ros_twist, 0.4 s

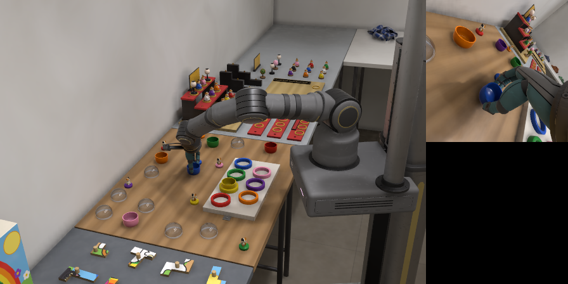R 489 -248 26, 0 0 -100, -21 -98 0, 41, tips 13 12 104, 18 66 105, 3 65 105. Base. Camera 455 1305 936, -2 -89 -46, -100 4 -3

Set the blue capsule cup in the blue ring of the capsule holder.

twist: {linear: {x: -0.024, y: 0.000, z: 0.068}, angular: {x: -0.02, y: 0.00, z: -0.14}}
gripper: {position: 0.027}
thumb: {thumb_x: 0.000, thumb_y: 0.000, thumb_z: 0.000}
index: {index_x: 0.000, index_y: 0.000, index_z: 0.000}
middle: {middle_x: 0.000, middle_y: 0.000, middle_z: 0.000}
cmd_vel: {linear: {x: 0.000, y: 0.000}, angular: {z: 0.000}}
